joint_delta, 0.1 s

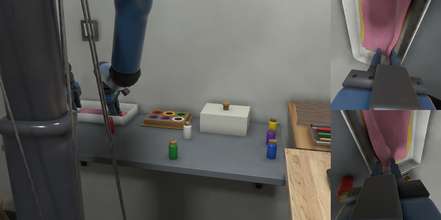R joints -29 20 66 -15 -70 -48, 580 -1 849, 37 -7 -92, 91 -16 38, 28. L joints -1 16 73 3 -67 -99, 614 192 851, 38 -6 -92, -91 16 -38, 28. Torso joints 775. Base. Camera -855 -387 1360, 94 11 -33, 11 -99 -1

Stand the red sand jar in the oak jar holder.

R500499504500497499500 L500499504500497500500 B500500500
